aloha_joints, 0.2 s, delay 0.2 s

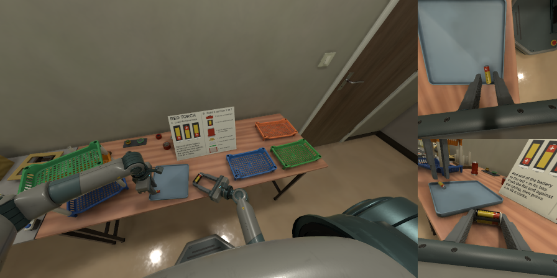R joints -17 -6 4 104 -115 50 -79, 488 -51 19, 68 66 -31, 70 -72 0, 62. L joints 53 41 -83 113 -123 84 -21, 479 189 51, 0 -1 -100, -100 4 0, 28. Torso joints 833. Base. Camera 130 -18 776, 64 -17 -75, -25 -97 0
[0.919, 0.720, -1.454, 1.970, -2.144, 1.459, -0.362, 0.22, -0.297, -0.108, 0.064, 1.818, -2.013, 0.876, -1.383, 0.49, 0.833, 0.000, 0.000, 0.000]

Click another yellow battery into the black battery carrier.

[0.919, 0.717, -1.454, 1.970, -2.145, 1.461, -0.359, 0.22, -0.296, -0.106, 0.065, 1.813, -2.006, 0.876, -1.386, 0.60, 0.833, 0.000, 0.000, 0.000]
